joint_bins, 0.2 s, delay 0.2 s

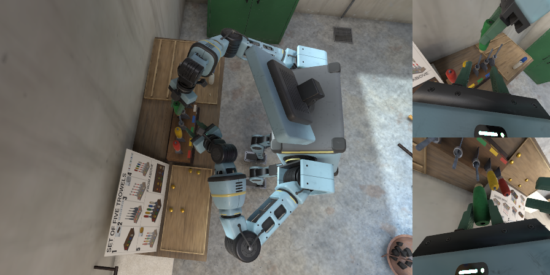R joints 123 12 -67 78 84 -93 20, 574 11 346, 29 30 -91, -72 69 0, 31. L joints 127 53 -81 128 -107 53 43, 493 86 343, 60 -60 -53, -70 -71 0, 42. Torso joints 424. Base. Camera 425 428 1282, 1 -31 -95, -99 -11 2

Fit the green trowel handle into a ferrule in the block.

123 130 127 134 125 130 130 0 128 128 128 128 128 128 128 97 128 128 128 128
